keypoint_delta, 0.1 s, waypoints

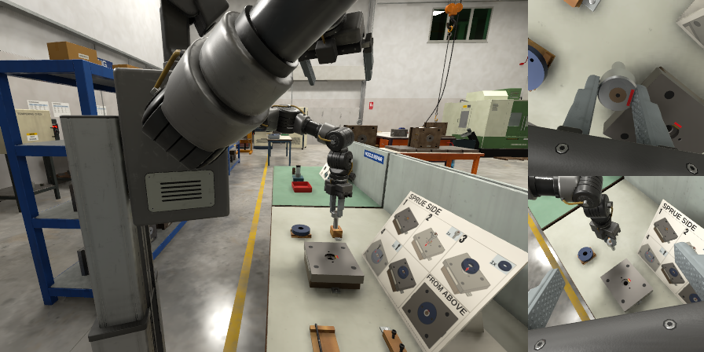R 162 -92 557, 42 58 70, 86 -1 -50, 110. L 286 354 887, 0 100 0, 37 0 -93, 33. Base. Camera 515, 0 23 97, 100 0 0

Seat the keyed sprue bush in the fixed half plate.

R500500500 L483501457508499520492499480 B500500500
